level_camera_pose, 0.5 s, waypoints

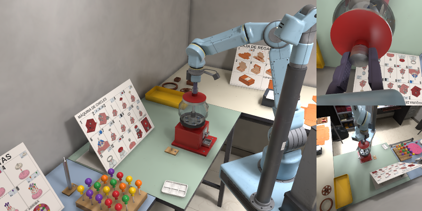R 171 615 1193, 1 100 0, -11 0 -99, 29. Base. Camera 918, 0 50 86, 100 0 0
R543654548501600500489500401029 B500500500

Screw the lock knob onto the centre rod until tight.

R540654550500600499410500457000
